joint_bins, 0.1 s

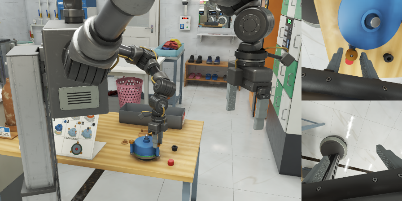R joints -18 131 19 112 -69 33 132, 416 -478 505, 0 0 -100, 0 -100 0, 110. L joints 71 25 -110 106 -67 -24 123, 403 178 99, 0 0 -100, 72 70 0, 40. Torso joints 894. Base. Camera 30 -1045 765, 25 91 -33, 96 -26 1

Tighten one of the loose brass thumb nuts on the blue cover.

128 128 128 128 128 128 128 255 128 128 128 128 128 128 129 93 128 128 128 128
